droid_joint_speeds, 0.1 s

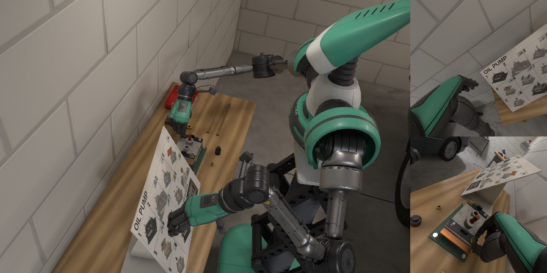R joints 43 42 -49 87 87 -70 -57, 473 -145 85, 0 0 -100, 10 100 0, 3, tips 15 33 123, 16 58 124, 7 44 69, -9 40 61, -21 40 54. L joints 2 57 41 118 66 -101 4, 374 466 342, 0 0 -100, -100 0 0, 96, tips 15 12 123, 21 -106 124, 4 -106 125, -13 -107 122, -28 -104 102. Torso joints 370. Base. Camera 390 1023 1132, 0 -74 -67, -99 -9 11

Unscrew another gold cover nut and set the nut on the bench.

[-0.41, 0.34, 0.02, 0.82, -1.44, 0.77, 2.67, 1.00, 0.000, 0.000, 0.000, 0.000, -0.010, -0.007, 0.000, 0.000, 0.000, 0.000, 0.000, 0.000, 0.000, 0.000, 0.000, 0.01, 0.01, -0.02, -0.03, 0.00, 0.02, -0.01, 0.00, 0.000, 0.000, 0.000, 0.000, 0.000, 0.000, 0.000, 0.000, 0.000, 0.000, 0.000, 0.000, 0.000, 0.000, 0.000, 0.000, 0.000, 0.000, 0.00]
